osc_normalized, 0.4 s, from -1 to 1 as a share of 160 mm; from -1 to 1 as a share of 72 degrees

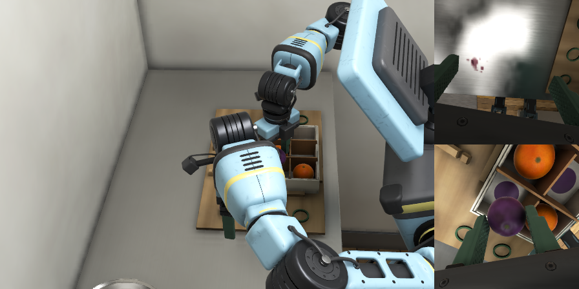R 442 -157 1023, 0 -1 -100, -60 -80 1, 45. L 467 174 1158, 0 0 -100, 0 -100 0, 110. Base. Camera 249 971 2074, 22 -71 -66, -97 -24 -6

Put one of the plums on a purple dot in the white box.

[0.001, -0.001, -0.049, 0.001, 0.003, 0.000, 0.21, 0.000, 0.000, 0.000, 0.000, 0.000, 0.000, -1.00, 0.000, 0.000, 0.000]
